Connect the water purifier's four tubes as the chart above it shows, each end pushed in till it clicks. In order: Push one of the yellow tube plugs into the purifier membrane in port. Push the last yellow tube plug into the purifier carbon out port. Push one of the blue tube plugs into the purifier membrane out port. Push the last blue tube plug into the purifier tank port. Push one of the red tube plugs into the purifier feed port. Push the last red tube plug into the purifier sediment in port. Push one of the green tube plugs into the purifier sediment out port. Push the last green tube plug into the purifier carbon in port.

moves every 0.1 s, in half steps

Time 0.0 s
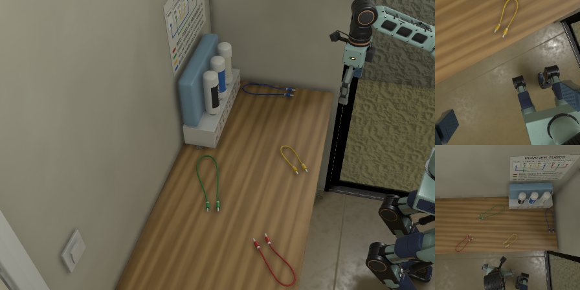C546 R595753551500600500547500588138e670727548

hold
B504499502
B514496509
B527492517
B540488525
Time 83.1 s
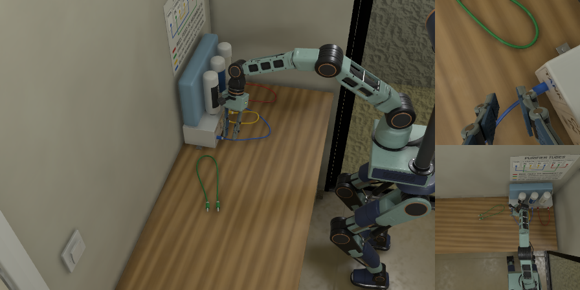C546 R494850604486595471410500543030e586758600

R472510406498444501500
R474508412498450501500
R478508429498458501500
R482506445498466501500
R487504460498476501500
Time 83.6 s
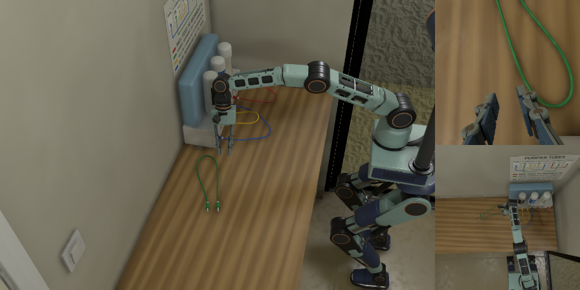C546 R489851584499594467400500503030e576772596

R492502473500486500500
R496502487500494500500
hold
hold
hold
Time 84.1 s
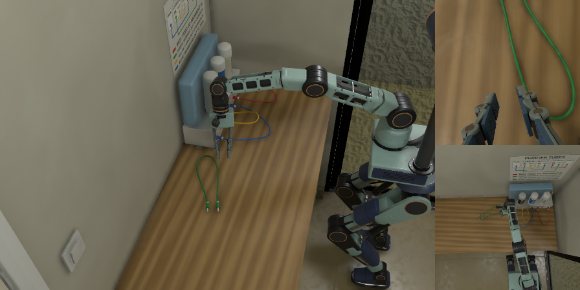C546 R488852582501594467400500498030e574776595

B500501500
B500505500
B500510500
B500516500
B501521500
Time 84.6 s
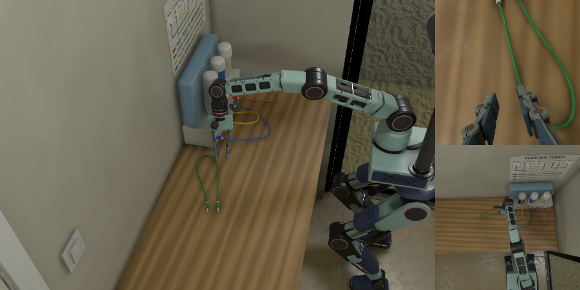C546 R486852577501594467400500498030e573776591

B501525500
B501529500
B500532500
B500534501
B501535501
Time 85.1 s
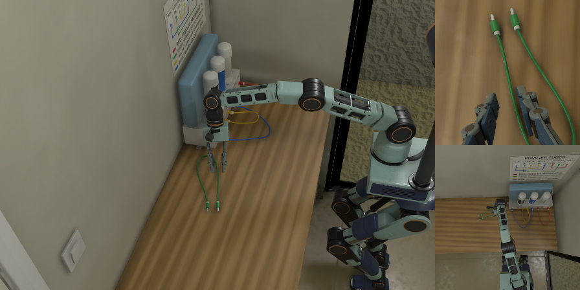C546 R482852561501594467400500498030e568776576

B501536500
B501537500
B501536500
B501533500
B500531500
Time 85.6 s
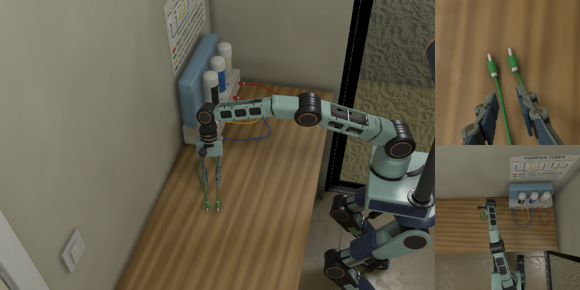C546 R476852542501594467400500498030e563776557

B500528500
B500524500
B501519500
B501514501
B500510501
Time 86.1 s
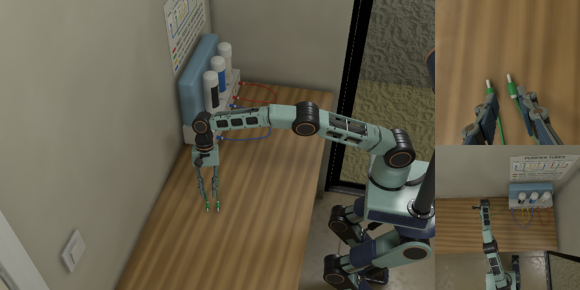C546 R473852531501594467400500498030e559776545

hold
hold
hold
hold
hold
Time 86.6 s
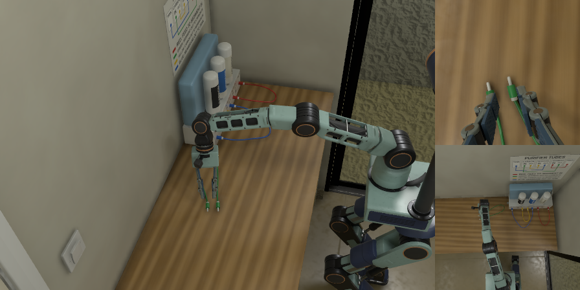C546 R473852531501594467400500498030e559776544

R495524497
R490546495498500501500
R492558494
R495550497498500501500
R497534497
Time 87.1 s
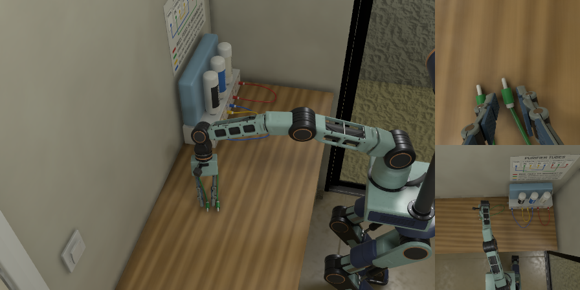C546 R471863530501594466400500498030e557781545

R497520499500500500470
R500508500
hold
hold
hold
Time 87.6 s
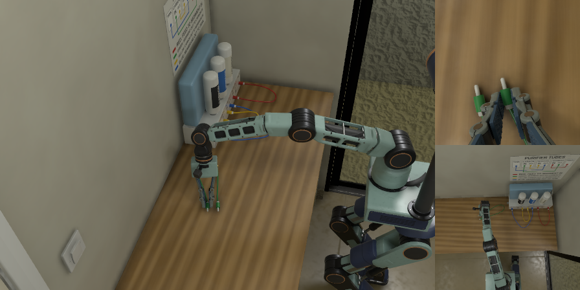C546 R471864530501594466400500498014e556783545

hold
R500500500
R502482499
R508458498500504500500
R530440497500516500500
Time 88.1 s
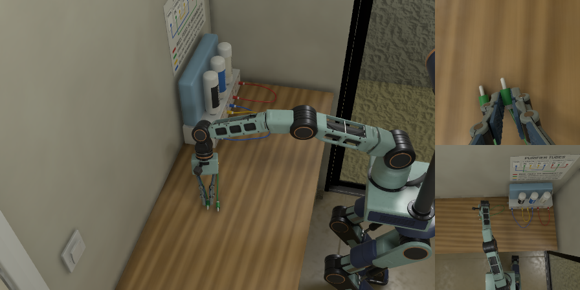C546 R472859529500594466400500501014e558779544

R556436497502526499500
R578446496504536499500
R593464496504540499500e592382465
R603476495503546497500
R612478496503550497500
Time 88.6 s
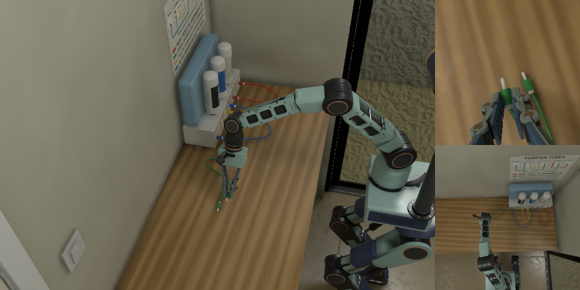C546 R496848528487595470407499538014e580747537

R616480507505554494500
R613482527505556494500
R598488557503554495500
R574494588501548496500
R551498608501542496500
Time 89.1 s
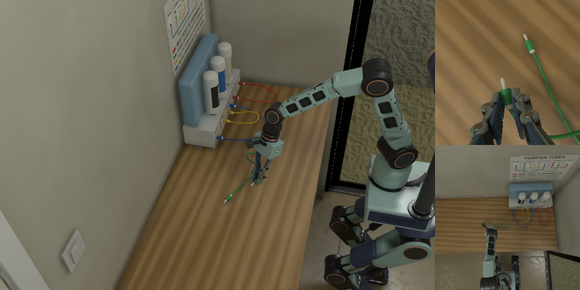C546 R521844543476595481436499577014e608730537

R539502616501538496500
R536500619501536497500
R534502619501536497500e505498517
R534500619502536499500e500500515
R534500619502536499500
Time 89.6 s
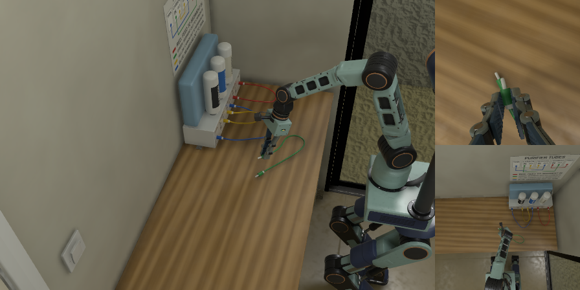C546 R530844575472596490466500594014e612728543

R535500617500536500500
R533500618500536500500
R532502616502534499500
R532500607502532499500
R528500596502530499500
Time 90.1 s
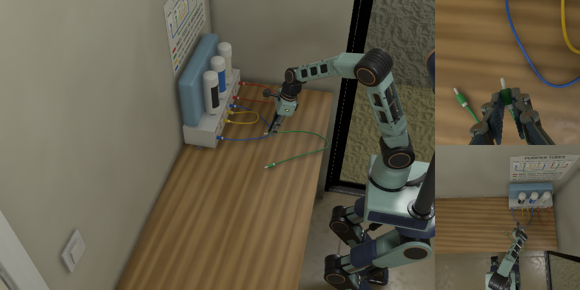C546 R539844605471596498497501600014e608730550

R522500577502524499500
R516500558502518499500e482510508
R512500538502512499500
R507500523502508499500
R504500511
